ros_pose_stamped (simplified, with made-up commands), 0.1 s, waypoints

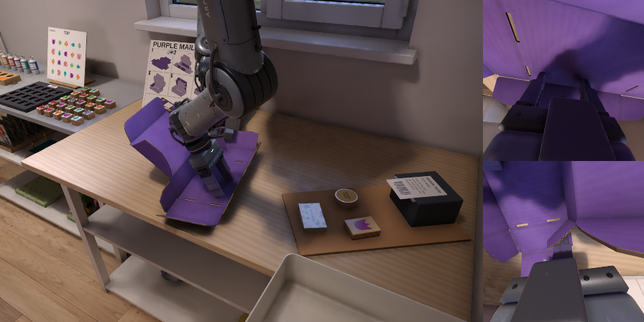R 87 -223 51, -1 15 -99, 96 -26 -5, 0. L 48 -17 19, -43 12 -90, -27 -96 0, 70. Base. Camera -44 768 619, 4 -83 -55, -100 -3 -3
right_pose: {position: {x: 0.0872, y: -0.2234, z: 0.0514}, orientation: {x: -0.793, y: -0.604, z: -0.041, w: 0.061}}
right_gripper: {position: 0.0000}
left_pose: {position: {x: 0.0477, y: -0.0171, z: 0.0195}, orientation: {x: -0.964, y: 0.135, z: 0.226, w: 0.032}}
left_gripper: {position: 0.0696}
base: {forward: 0.0000, left: 0.0000, turn_left: 0.000}

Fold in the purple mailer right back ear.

right_pose: {position: {x: 0.0823, y: -0.1793, z: 0.0493}, orientation: {x: -0.795, y: -0.602, z: -0.067, w: 0.003}}
right_gripper: {position: 0.0003}
left_pose: {position: {x: 0.0472, y: -0.0155, z: 0.0101}, orientation: {x: -0.966, y: 0.130, z: 0.220, w: 0.032}}
left_gripper: {position: 0.0698}
base: {forward: -0.0002, left: 0.0000, turn_left: 0.000}
